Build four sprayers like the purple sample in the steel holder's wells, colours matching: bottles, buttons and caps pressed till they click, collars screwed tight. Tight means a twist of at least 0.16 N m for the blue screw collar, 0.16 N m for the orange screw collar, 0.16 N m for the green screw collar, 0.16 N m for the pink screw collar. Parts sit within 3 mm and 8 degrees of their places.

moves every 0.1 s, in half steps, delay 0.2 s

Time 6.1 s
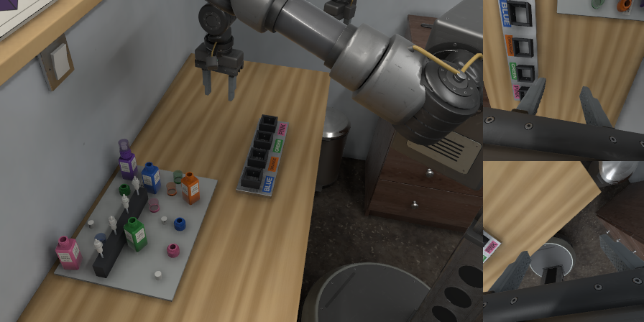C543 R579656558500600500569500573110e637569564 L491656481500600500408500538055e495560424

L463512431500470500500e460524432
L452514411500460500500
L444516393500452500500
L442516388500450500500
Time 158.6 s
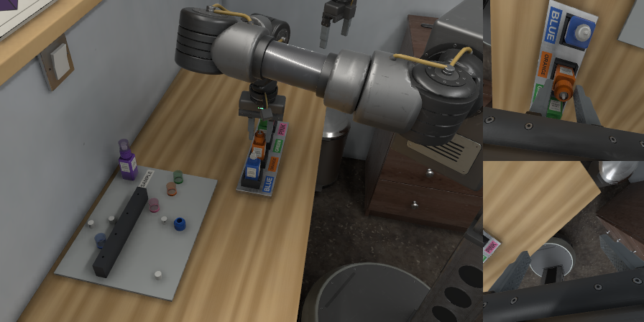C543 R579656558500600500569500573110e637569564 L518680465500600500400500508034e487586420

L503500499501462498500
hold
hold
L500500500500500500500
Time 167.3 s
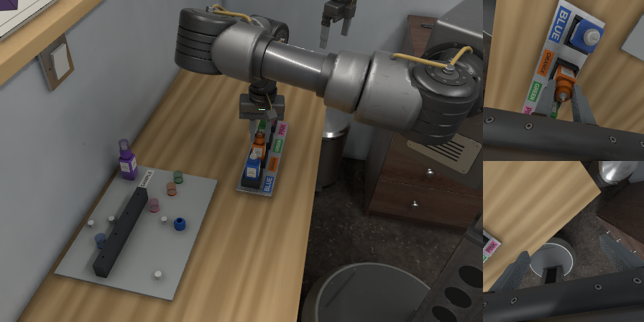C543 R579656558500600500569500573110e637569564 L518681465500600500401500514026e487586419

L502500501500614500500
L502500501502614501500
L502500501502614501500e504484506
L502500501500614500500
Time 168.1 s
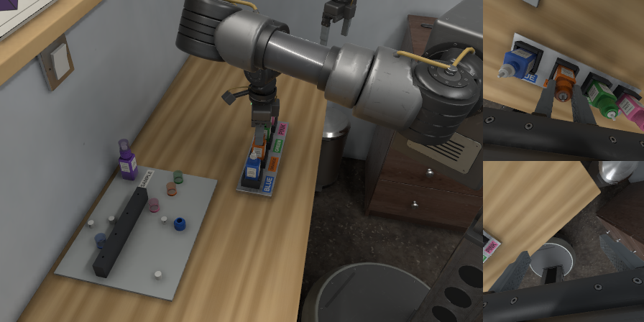C543 R579656558500600500569500573110e637569564 L517681466500600500524500597026e489581422

L503500499500612500500
L503500499500614500500
L503500499500614500500e506484507
L503500499500612500500
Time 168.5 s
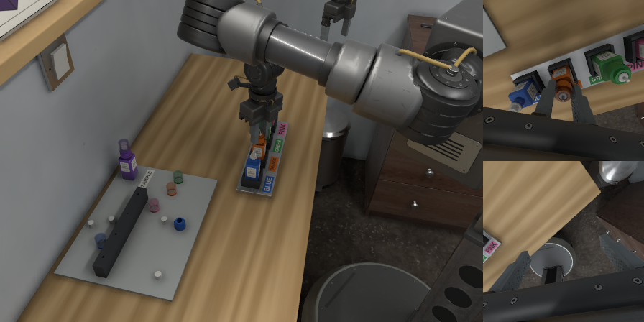C543 R579656558500600500569500573110e637569564 L517681466500600500580500560026e490578423

L503500497500612500500
L503500497500612500500e509482510
L501500496500614500500e506490507
L501500496499614502500e501502503
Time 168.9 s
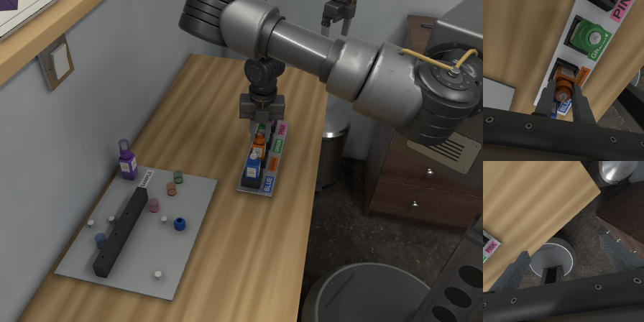C543 R579656558500600500569500573110e637569564 L518681466500600500599500486026e491575424

L501500496499614502500
L501500498500612500500
L501500498500604500500
L501500498500590500500e497508497
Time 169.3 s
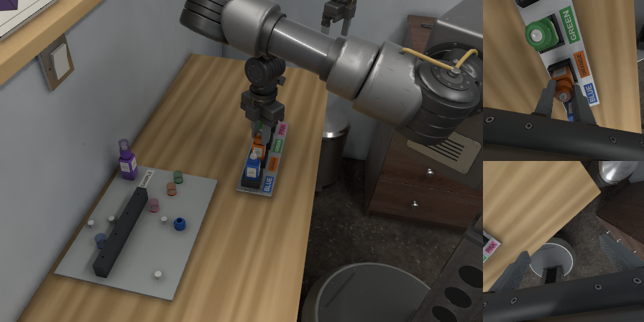C543 R579656558500600500569500573110e637569564 L518681466500600500560500420026e491574425

L501500498502570501500
L501500498502552501500
L501500498500532500500
hold
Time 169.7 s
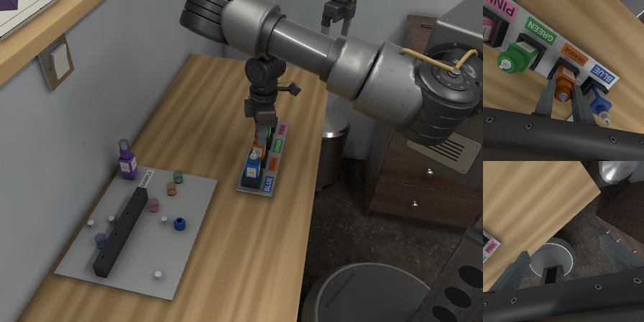C543 R579656558500600500569500573110e637569564 L518681466500600500504500400026e491574425

hold
hold
L500500500500504500518
hold
hold
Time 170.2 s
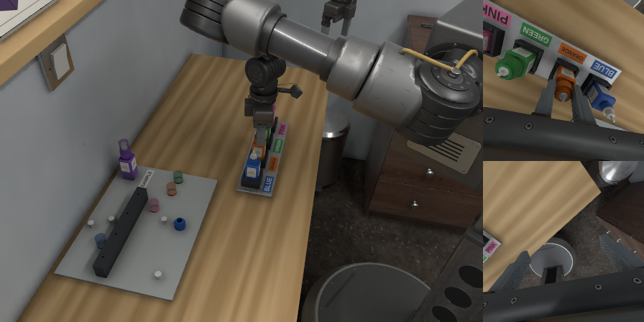C543 R579656558500600500569500573110e637569564 L518681466500600500499500400026e491574425

hold
hold
hold
L501490498
L501470498
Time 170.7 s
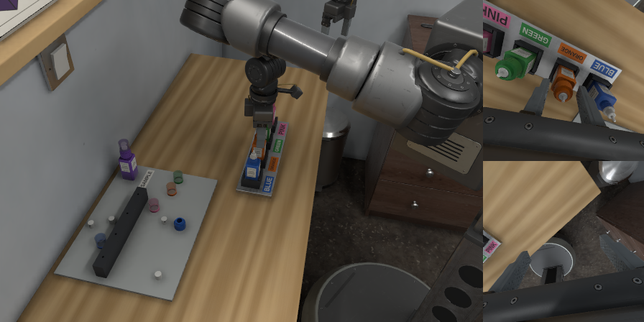C543 R579656558500600500569500573110e637569564 L518681466500600500497500400044e491574425

L499450497500494500500
L492438493500482500500
L484442481500466500500
L467462463500446500500
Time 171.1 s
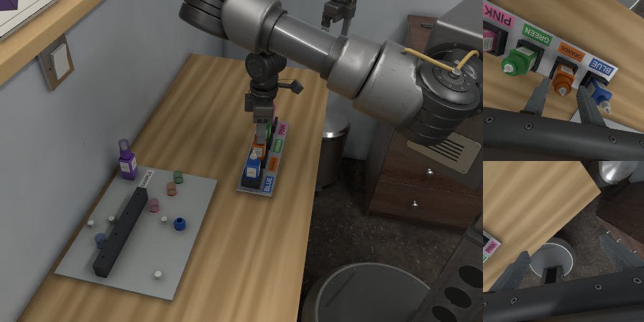C543 R579656558500600500569500573110e637569564 L518676465500600500499500400044e491570424

L456484448500434500500
L449500440500430500500
L445510439500428500500
L447516440500426500500e476514426
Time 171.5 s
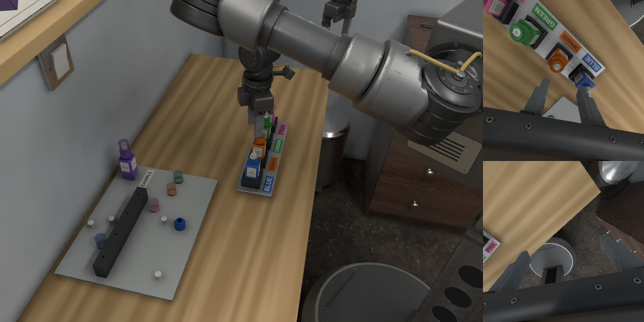C543 R579656558500600500569500572110e637569564 L512668459500600500531500405044e488565413

L449518439500428500500e481516430
L449520440500428500500e481528425
L449522440500428500500e481542419
L447522438500426500500
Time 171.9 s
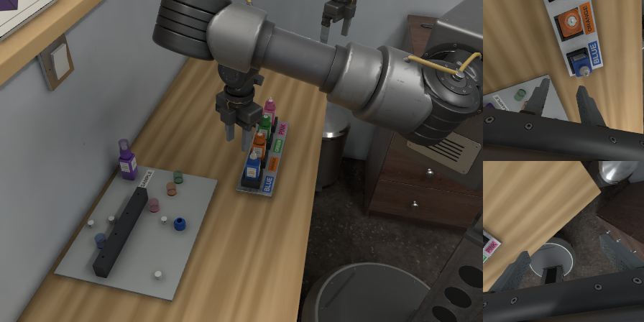C543 R579656558500600500569500573110e637569564 L500671445500600500578500437044e482570394

L449522440500428500500
L450522441500428500500
L450522441500428500500
L449522440500428500500
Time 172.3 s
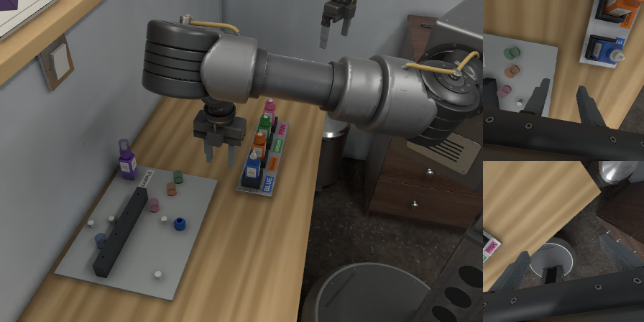C543 R579656558500600500569500573110e637569564 L490675433500600500599500483044e480577379

L449524440500428500500
L449526440499426502500
L452528444497428501500e505532450
L455534445498430499500
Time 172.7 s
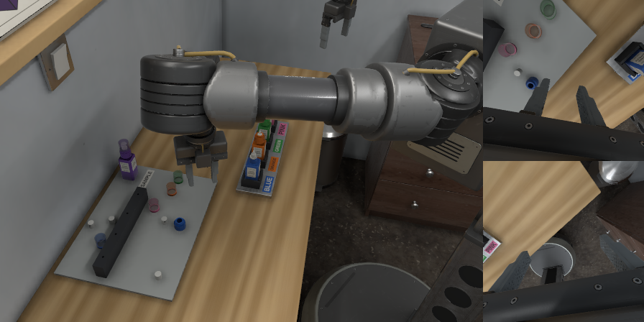C543 R579656558500600500569500573110e637569564 L481679423500600501596499528044e480581369

L460536454500436500500
L470538466500446500500
L481534477499458502500
L489526489499472502500
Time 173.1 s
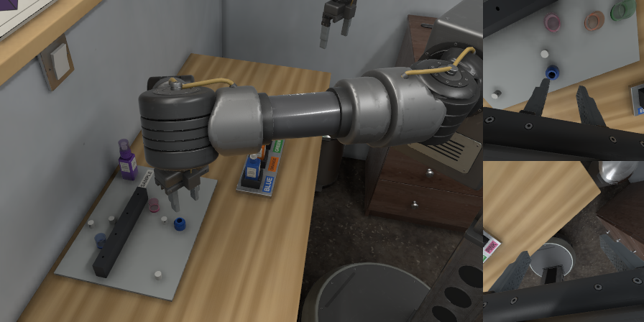C543 R579656558500600500569500573110e637569564 L472686412501600500572500570044e482587360

L495516496500484500500
L500508500502492501500
hold
hold
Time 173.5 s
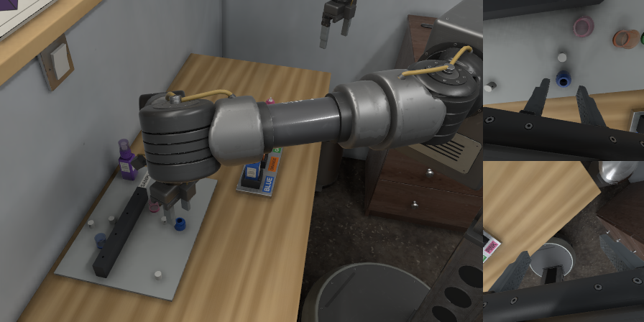C543 R579656558500600500569500573110e637569564 L469692409500600500554500584044e482590359

L500498500
L500500500
L500516500
L500536500
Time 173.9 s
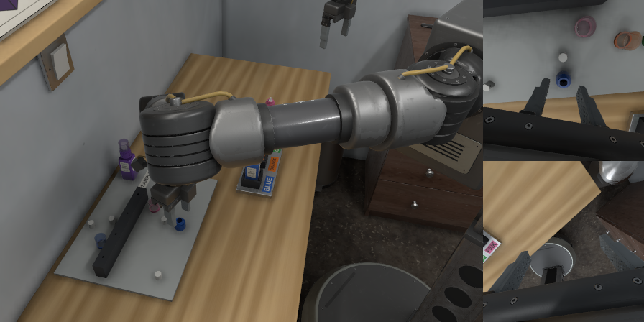C543 R579656558500600500569500573110e637569564 L469692409500600500553500585044e482591358

L498544499
L500540500
L500524500
L500510500
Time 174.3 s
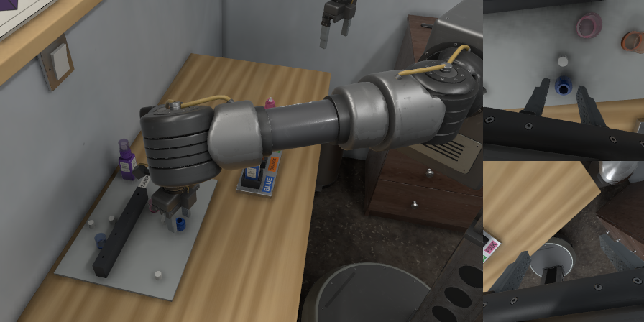C543 R579656558500600500569500573110e637569564 L469699409500600500553500585044e482594360

hold
hold
hold
L500500500498500499472
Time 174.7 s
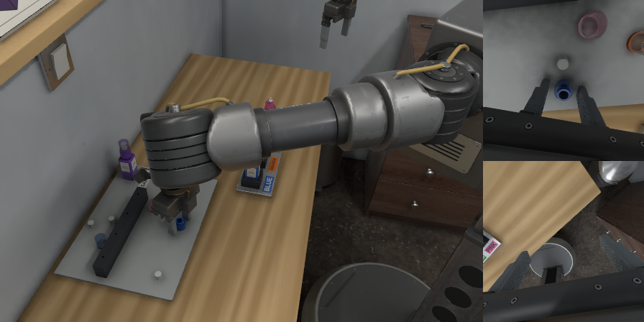C543 R579656558500600500569500573110e637569564 L469701409500600500553500585044e482596361

hold
hold
hold
hold
hold
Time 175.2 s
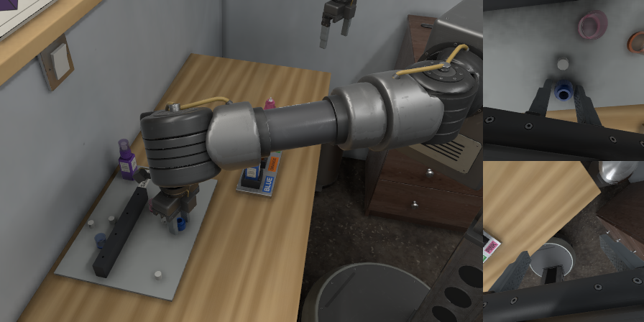C543 R579656558500600500569500573110e637569564 L469701409500600500553500585028e481596361

L502492501500498500500
L502474501500490500500
L505456504502476501500
L511444509500454500500e503470488
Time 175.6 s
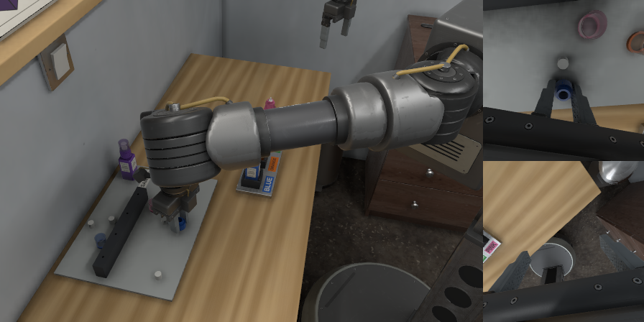C543 R579656558500600500569500573110e637569564 L469699409500600500551500586026e482595361

L519440516500436500500
L529444525498430499500
L535452531500428500500
L540458535500428500500
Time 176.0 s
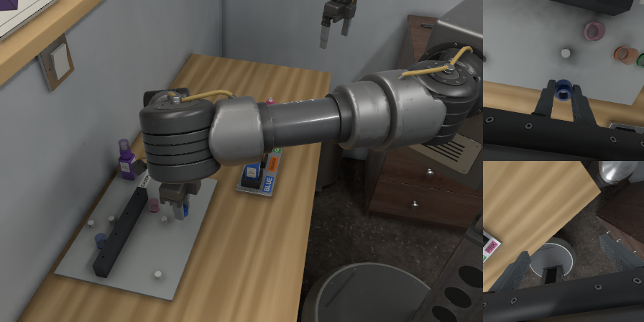C543 R579656558500600500569500573110e637569564 L471689411500600500521500598026e482591359

L543462537501426498500
L547468538501426498500e494482530
L549472539498428499500e492482540
L548474541498428499500e493480545
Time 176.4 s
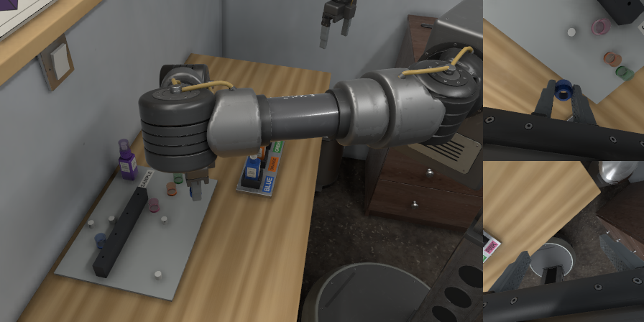C543 R579656558500600500569500573110e637569564 L480681418500600500471500596026e481588362

L550474542500426500500e495472550
L548478541500426500500e495476545
L550478542501428498500e498482549
L550480542501428498500e500474554
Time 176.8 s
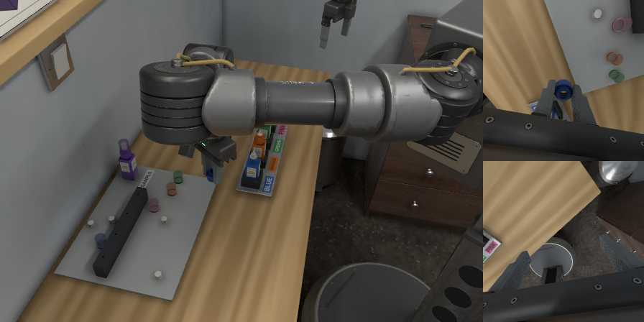C543 R579656558500600500569500573110e637569564 L489675426499600500428500570026e480584370

L550478542500426500500e502468559
L550480542500426500500e503474562
L552482542501428498500
L550484542501428498500
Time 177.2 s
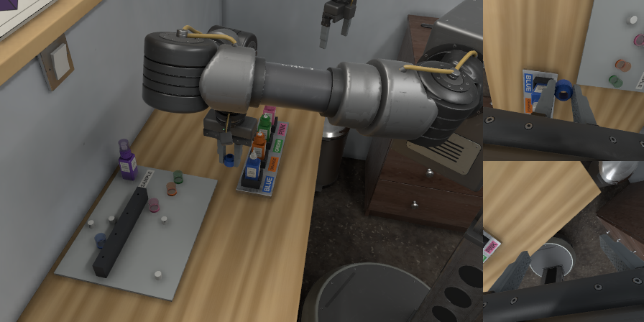C543 R579656558500600500569500573110e637569564 L499671435499600500403499526026e480578381

L547488538500432500500
L541492536500440500500
L534498529500452500500
L521504517501466498500
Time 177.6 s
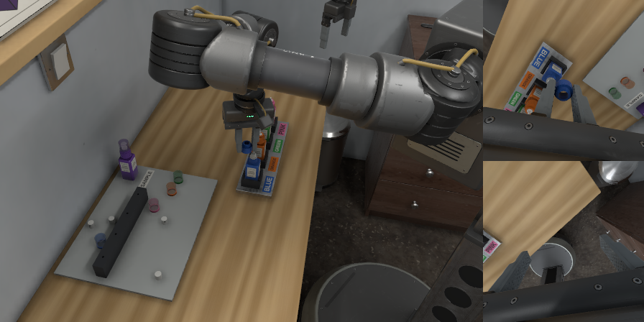C543 R579656558500600500569500573110e637569564 L509668443500600500402500479026e481576393

L510508508501480498500
hold
L500502500
hold
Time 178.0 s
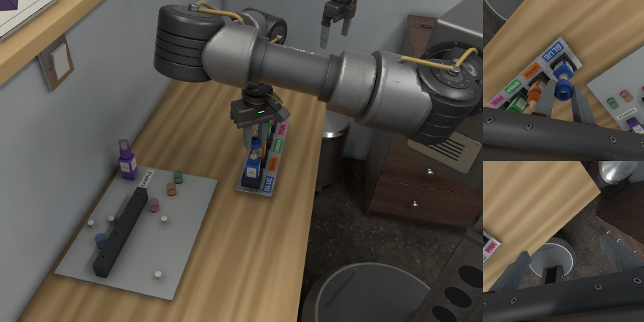C543 R579656558500600500569500573110e637569564 L513669446500600500409500459026e482577399

hold
L500518500499498502500e500506506
L501536498e500520511
L501542498500500500500e499526508
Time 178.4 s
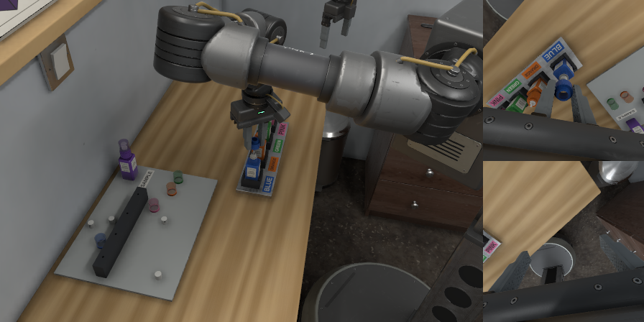C543 R579656558500600500569500573110e637569564 L513669446500600500409500459026e482577400

L500536500
L500530500
L500522500
L500512500
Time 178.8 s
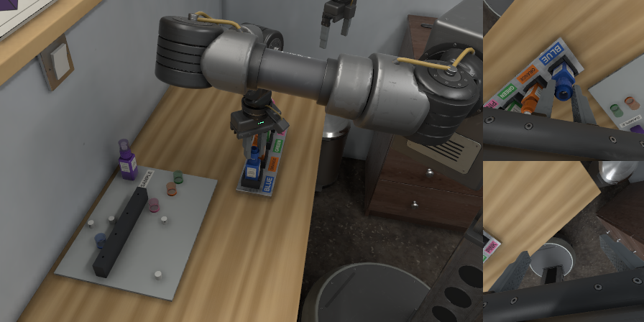C543 R579656558500600500569500573110e637569564 L513678446500600500409500458026e482583402

hold
hold
L501504498500546500500
L501504498500592500500
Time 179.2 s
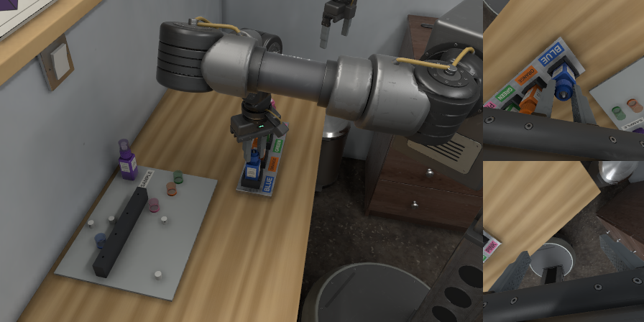C543 R579656558500600500569500573110e637569564 L513679446500600500409500458026e482584402

L501504498500618500500e502492505
L501504498500620500500
L500504500500622500500
L500504500500620500500
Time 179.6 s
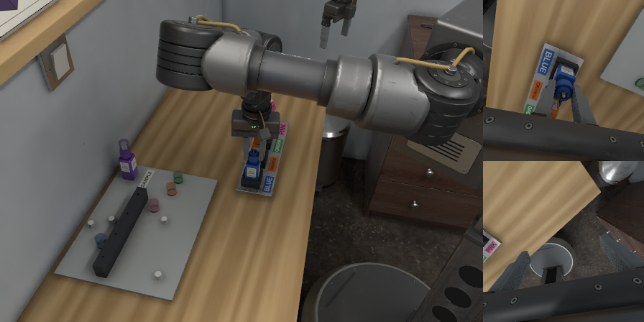C543 R579656558500600500569500573110e637569564 L513679446500600500402500517026e482583402

L500504500500620500500
L500504500502622501500e501492503
L500504500502622501500
L500504500502622501500
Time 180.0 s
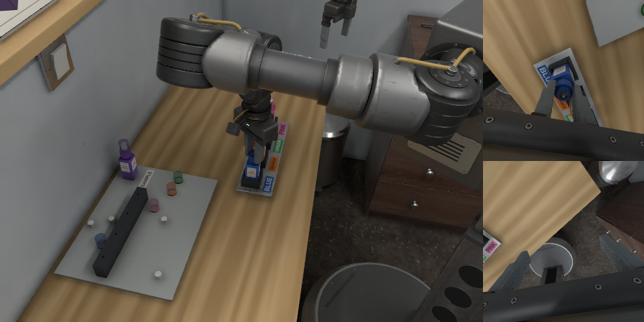C543 R579656558500600500569500573110e637569564 L513679446500600500455500589026e482582403

L500504500500622500500
L500504500500624500500e503492508
L500504500500622500500
L500504500500622500500
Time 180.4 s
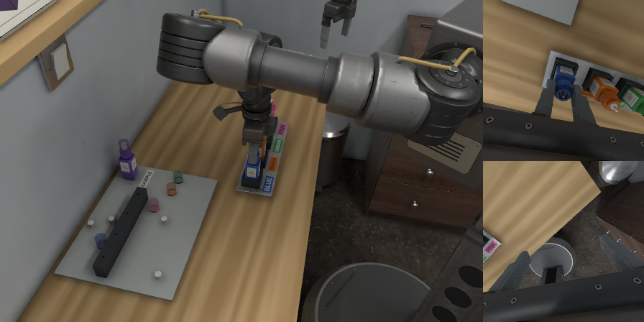C543 R579656558500600500569500573110e637569564 L513679446500600500526500596026e482581403

L500504500500622500500
L500504500501622498500e500492500
L501504498501620498500
L501504498500622500500
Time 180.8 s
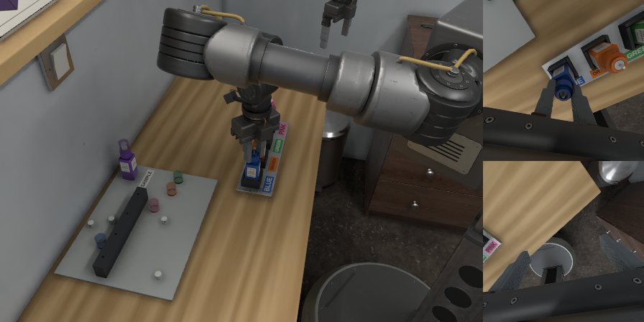C543 R579655558500600500569500573110e637569564 L513679446500600500593500536026e483579404

L501504498500622500500
L501504498500622500500e500494500
L501504498500622500500
L501504498500622500500
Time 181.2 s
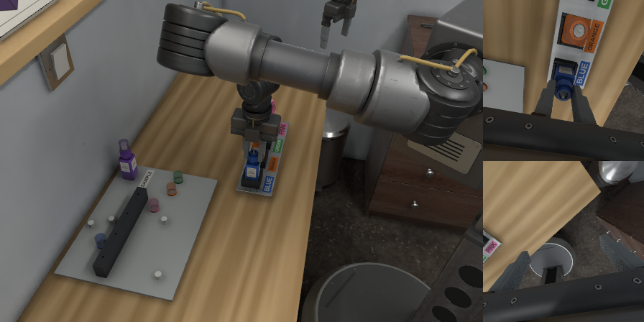C543 R579656558500600500569500573110e637569564 L513680446500600500594500465026e483578404

L501504498500624500500e501492503
L501504498498622499500
L501504498498622499500
L501504498500614500500
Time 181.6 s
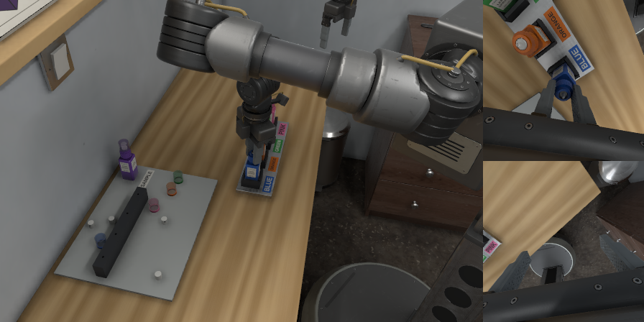C543 R579655558500600500569500573110e637569564 L513680446500600500536500407026e483577405

L501504498500574500500
L501504498500532500500
hold
hold
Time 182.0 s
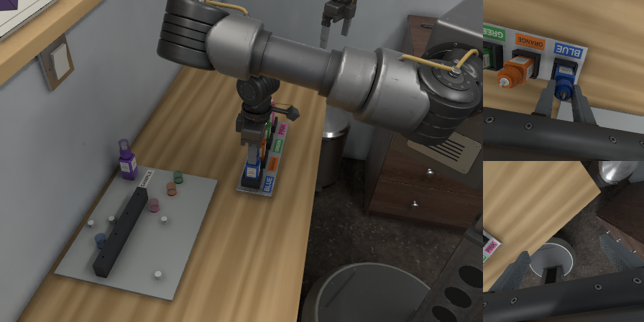C543 R579656558500600500569500573110e637569564 L513680446500600500473500404026e483576405

L500500500
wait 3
L500500500500500500510
L500500500500500500508
hold
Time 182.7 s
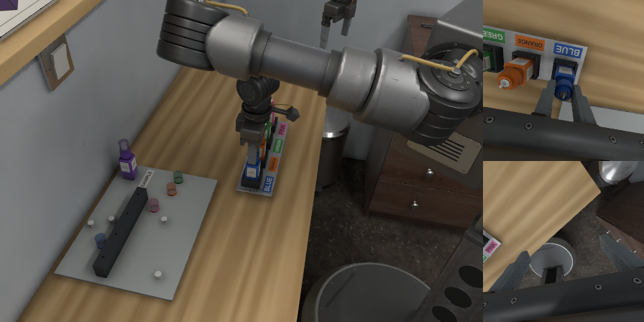C543 R579656558500600500569500573110e637569564 L513680446500600501473501404026e483576405

hold
L500500500500498500500
L501500498498464499500
L501502498498418499500
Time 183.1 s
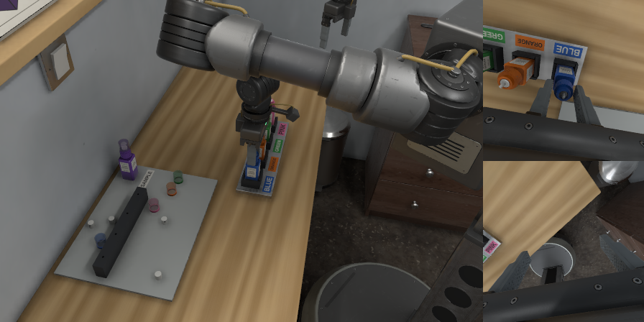C543 R579656558500600500569500573110e637569564 L513680446500600501473501404034e483576405

L501502498500388500500
L500502500500382500500e500506500
L500500500500380500500
L500500500500380500500
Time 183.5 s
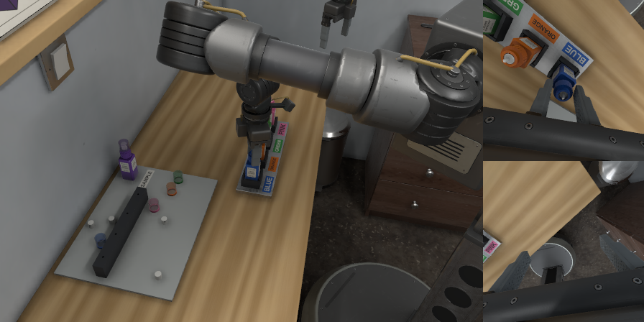C543 R579656558500600500569500573110e637569564 L513680446500600500528500404034e483578405

L500498500500378500500
L500500500500380500500e500506500
L500500500500380500500
L500500500500380500500
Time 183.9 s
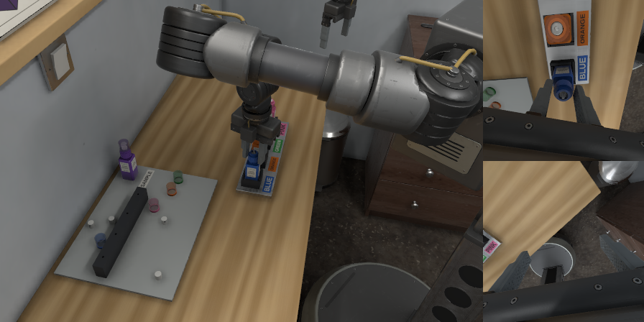C543 R579656558500600500569500573110e637569564 L513680446500600500590500457034e483579404

L500498500500380500500e499504497
L500500500500380500500
L500500500500378500500
L501500498500380500500e499506497
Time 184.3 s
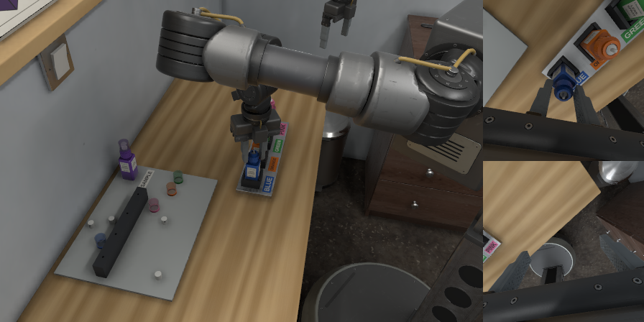C543 R579656558500600500569500573110e637569564 L513680446500600500593500538034e482580403

L501500498500380500500
L500500500500380500500
L500500500500380500500e500504500
L500498500500380500500
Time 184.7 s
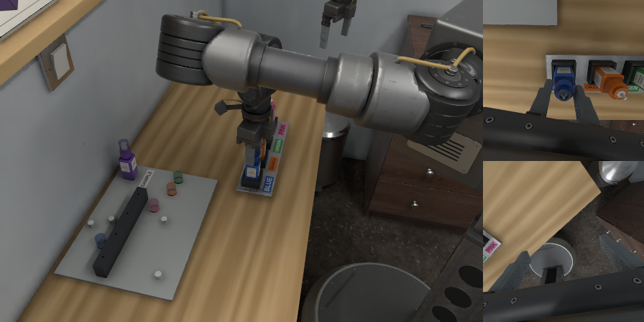C543 R579656558500600500569500573110e637569564 L513680446500600500524500597034e482582402

L500498500500380500500
L500500500500380500500
L501500498500380500500e499506497
L501500498500380500500
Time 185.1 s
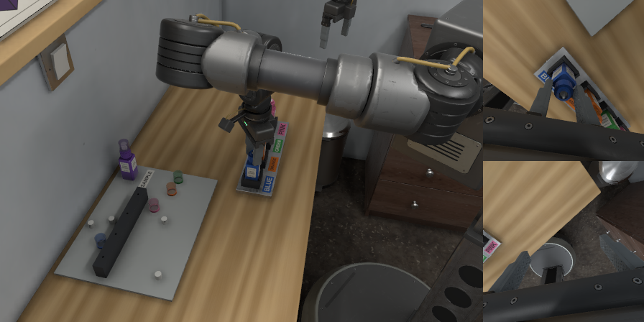C543 R579656558500600500569500573110e637569564 L513680446500600500454500589034e482583402

L500500500500380500500
L500500500500380500500e501504503
L500498500500378500500
L502498501501382498500
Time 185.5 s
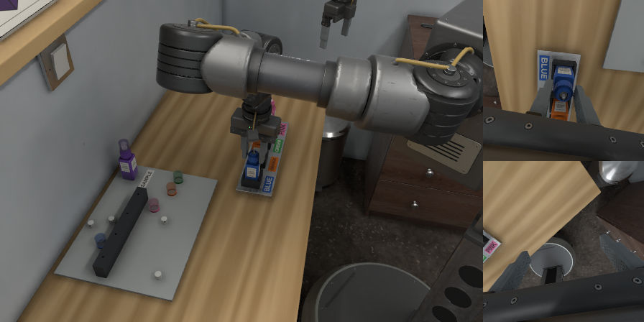C543 R579656558500600500569500573110e637569564 L513680446499600500401499515034e482585402

L502500501501418498500
L501502498500462500500
hold
hold
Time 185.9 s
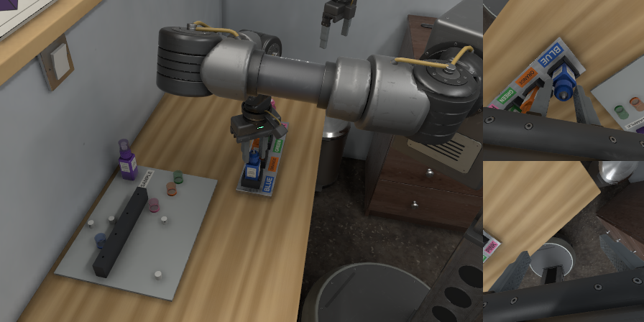C543 R579656558500600500569500573110e637569564 L513680446500600500409500458034e481586401

hold
L500498500500500500488
hold
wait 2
L500500500
